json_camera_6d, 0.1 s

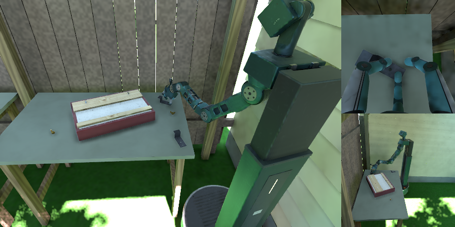R -6 -104 1479, -8 43 90, 88 45 -14, 34, tips 0 -26 152, 23 13 153, -21 12 151. Base. Camera 819, 5 -80 -59
{"arm": {"position": [-0.006, -0.104, 1.479], "rotation": [0.464, -0.780, 0.420, 0.882, 0.452, -0.136], "gripper": 0.034, "thumb": [0.000, -0.026, 0.152], "index": [0.023, 0.013, 0.153], "middle": [-0.021, 0.012, 0.151]}, "base": [0.000, 0.000, 0.000]}

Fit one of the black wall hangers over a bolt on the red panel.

{"arm": {"position": [0.013, -0.088, 1.468], "rotation": [0.459, -0.770, 0.444, 0.885, 0.438, -0.156], "gripper": 0.040, "thumb": [0.000, -0.027, 0.153], "index": [0.023, 0.013, 0.153], "middle": [-0.029, 0.017, 0.154]}, "base": [0.000, 0.000, 0.000]}
